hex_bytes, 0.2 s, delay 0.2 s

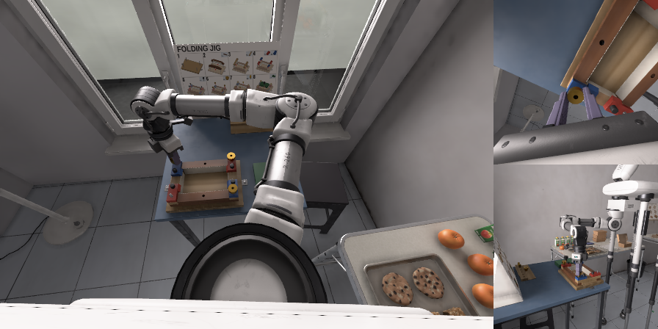R -252 528 397, -2 100 -1, 73 1 -68, 28. Base. Head 1 55. Camera 622, 0 82 58, 100 0 0

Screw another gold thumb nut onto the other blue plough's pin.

80980680180D7FCD7EDE2800800800800800
